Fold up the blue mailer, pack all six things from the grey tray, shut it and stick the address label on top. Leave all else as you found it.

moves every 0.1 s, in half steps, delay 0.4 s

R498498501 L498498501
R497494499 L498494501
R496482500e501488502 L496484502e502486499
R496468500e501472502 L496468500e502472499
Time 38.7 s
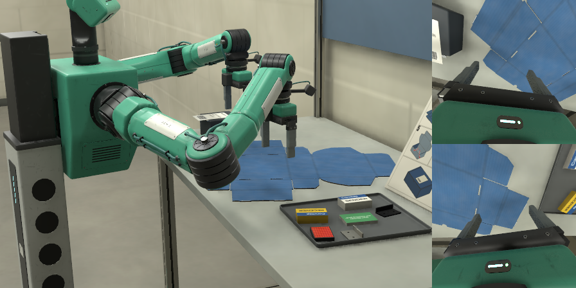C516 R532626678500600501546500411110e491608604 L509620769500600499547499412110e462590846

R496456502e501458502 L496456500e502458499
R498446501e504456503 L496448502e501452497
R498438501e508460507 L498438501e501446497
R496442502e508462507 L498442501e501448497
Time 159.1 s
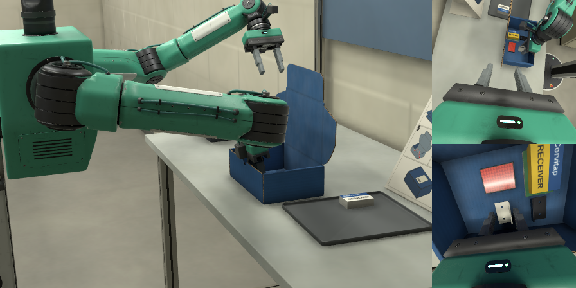C516 R523651687517598506532500405042e517584593 L534585743521579442405502468050e440584780

R509404484501494497500e505450484
R521422468503488496512e504460466
R535456447506476494500e503480437
R547482432507468492510e499498414
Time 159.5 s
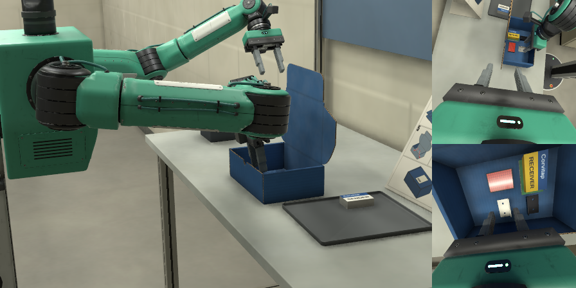C516 R522637687517598506532500405042e518578592 L534585743521579442405502468050e440584780

R554498423508464489500e495506405
R552504424508464489509e489510404
R552502424508464489500e484512402
R552502424508464489510e480508407
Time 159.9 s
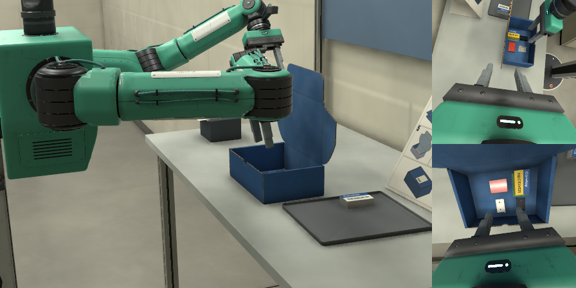C516 R527621682519598510541501409055e519569584 L534585743521579442405502468050e440584780

R554502423506464490500e476512413
R553500426506464490508e474514421
R557504433508464489500e474512430
R557510445507464492500
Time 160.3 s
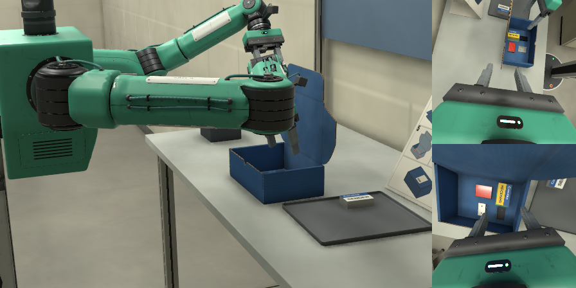C516 R538622666522595521564502423074e517570563 L534585743521579442405502468050e440584780

R550510462503464494500
R541510478501462497500
R536514490500462500500
R537516494500462500500
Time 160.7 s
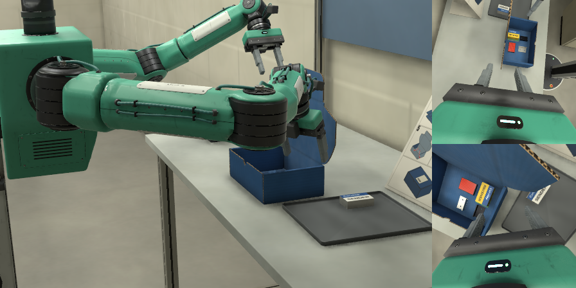C516 R550623651522592532582501443092e511572545 L534585742521579442405502468050e440584780

R540516494499462498500
R541516496499462498500
R540518499499462498500
R540518499499462498500
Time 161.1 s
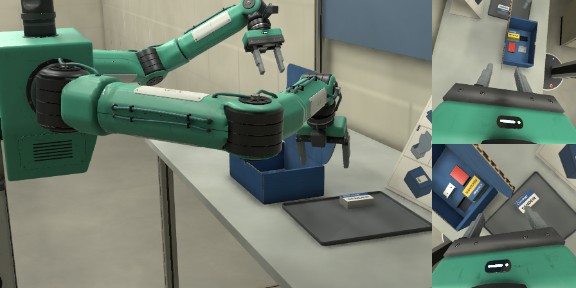C516 R560625645513591539595500468092e510575542 L534585742521579442405502468050e440584780

R540518499500462500500
R535516497500464500500e517506557
R521508498499478498500
R506500499
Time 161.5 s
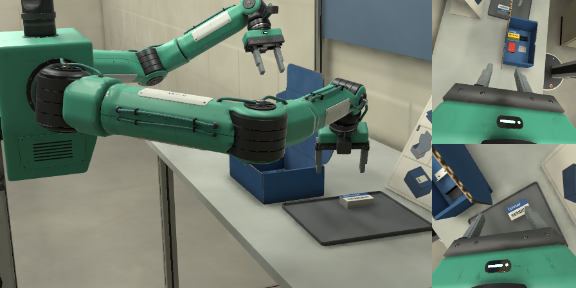C516 R569629644502591541600500496092e512579548 L534585742521579442405502468050e440584780

hold
hold
hold
hold
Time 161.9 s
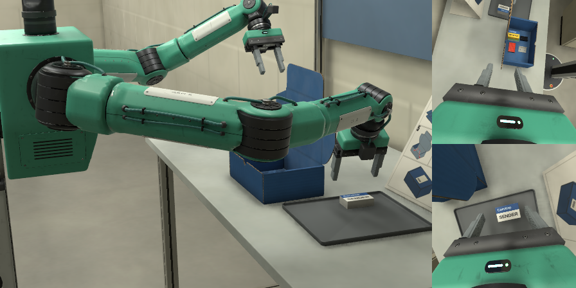C516 R577632644492591540598500520092e514580557 L535585743521579442405502468050e440583780

R504528500500496500497
R512558501500494500497
R510568502
R503558501
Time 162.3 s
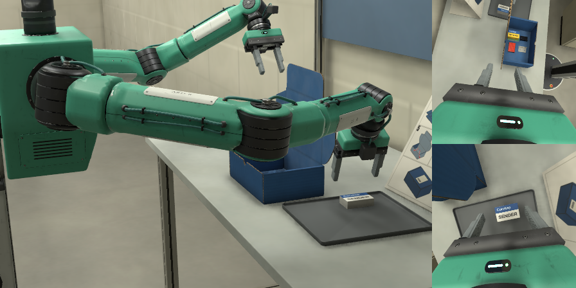C516 R577632644493591540598499520092e514580557 L534585743521579442405502468050e440584780

R497540499
R496520500
R497508499
hold
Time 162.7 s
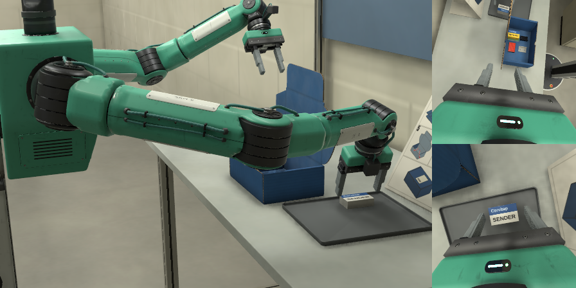C516 R579644645491591540597500522089e515585561 L534585743521579442405502468050e440584780

hold
R497498499500500500460
R497496499500500500460
R497496499500500500460
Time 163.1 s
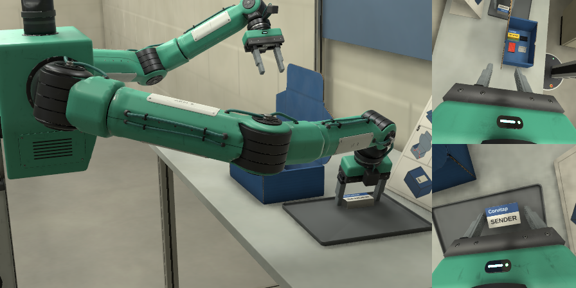C516 R579648645492591540597499522089e514588561 L534585742521579442405502468050e440584780

R497498499502500499460
R497498499502500499490
R498498496500500500490
R499498498500500500490
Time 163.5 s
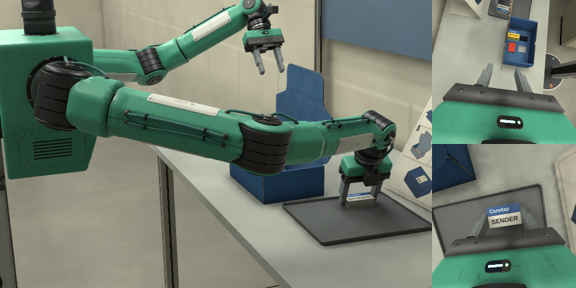C516 R579648645491591540597500522069e514588561 L534585743521579442405502468050e440584780

hold
hold
hold
hold
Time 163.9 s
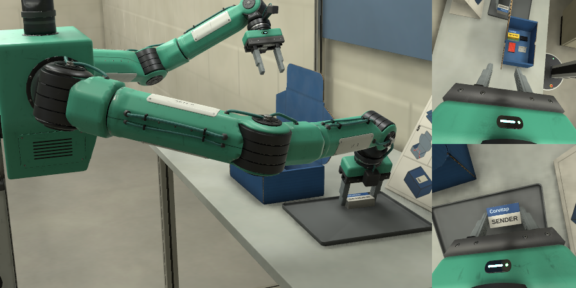C516 R579648645492591540597499522068e514588561 L534585742521579442405502468050e440584780

R497470499e504484503
R497440499e506468499
R497412499500506500500
R495402498500514500500
R486410499500522500500
R472430499500528500500
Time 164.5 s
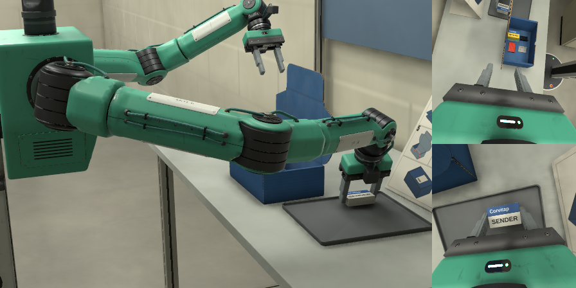C516 R579645645492591540598499522068e514587561 L534585743521579442405502468050e440584780

R462456500500532500500e493474465
R455474501501534502500
R453486500503534501500
R450490500503536501500
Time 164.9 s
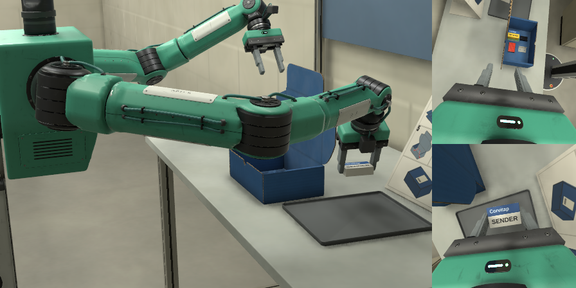C516 R577627645497591541599499510068e514579556 L534585743521579442405502468050e440584780

R448492501501536502500
R450492504501536502500
R453494509500536500500
R457494516500536500500
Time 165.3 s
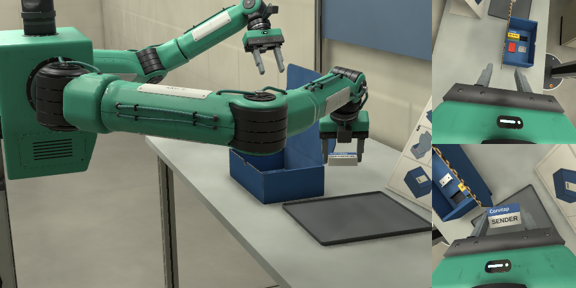C516 R568622645507591541599499485068e512575547 L534585743521579442405502468050e440584780

R455494535501536502500e511490526
R453494557501536502500e520484546
R457494580500536500500
R461496593500536500500
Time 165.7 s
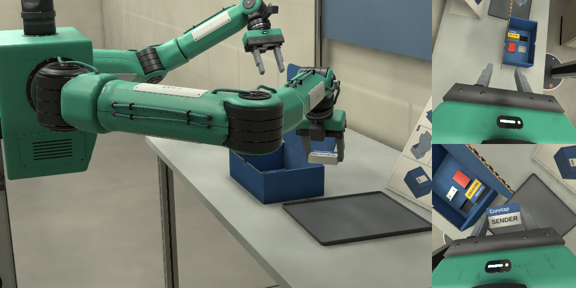C516 R558621646518591537591499459068e510573541 L534585742521579442405502468050e440584780

R466494598500536500500
R466494598501536502500
R466494598501536502500e518496615
R467498595502536499500e511496619
